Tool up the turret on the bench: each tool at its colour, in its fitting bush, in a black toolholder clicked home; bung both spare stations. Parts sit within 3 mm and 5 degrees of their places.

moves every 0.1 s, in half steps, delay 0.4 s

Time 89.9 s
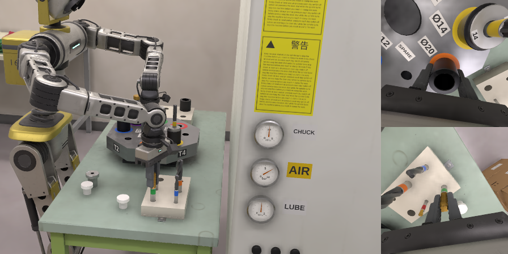C521 R479668570501600500447500415014e412595551 L470666648501600500560500420050e467599719

L498486499
hold
hold
hold
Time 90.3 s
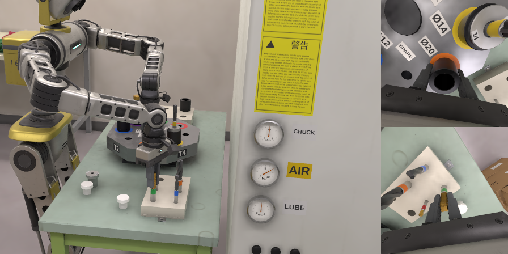C521 R479668569500600500447500415014e412595551 L470666648500600500560500420050e467598719

L500498500
L500504500500500500518
hold
hold
hold
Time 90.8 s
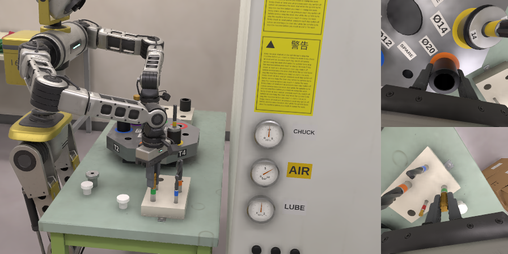C521 R479668569500600500447500415014e412595551 L470665648500600500560500420050e467598719

L500502500
hold
L500496500
L500476500
L500454500
L500444500
